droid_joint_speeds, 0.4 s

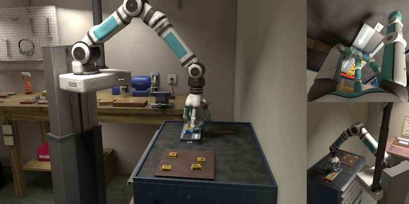R joints -20 48 94 0 39 -164, 594 199 59, 0 -1 -100, -100 -9 1, 19, tips 0 -17 145, 100 -33 140, 10 15 146, -11 15 145, -89 -29 145. Torso joints 888. Camera 1315 -916 475, -64 73 -22, 75 66 -3

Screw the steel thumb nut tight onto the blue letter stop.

[-0.04, 0.03, -0.02, 0.01, 0.00, -0.12, 0.97, 0.000, 0.000, 0.000, 0.000, 0.000, 0.000, 0.000, 0.000, 0.000, 0.000, 0.000, 0.000, 0.000, 0.000, 0.000, 0.000]
